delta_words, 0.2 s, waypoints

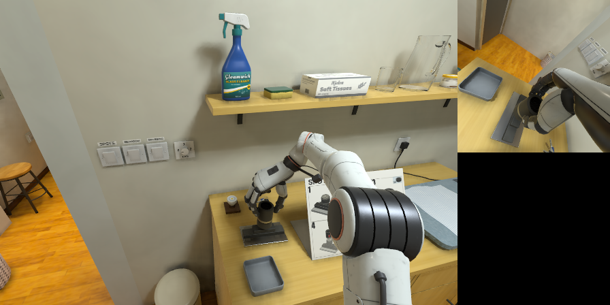R 143 573 603, 1 100 1, -100 1 -6, 53, tips 22 29 177, 34 103 178, 9 105 178, -15 61 79, -31 60 72. Base. Camera 1599, 0 48 88, 100 0 0

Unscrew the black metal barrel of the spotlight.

R up 2 cw 10 open 2t500499500i500502500m500502500r500500500l501499500 B500500500
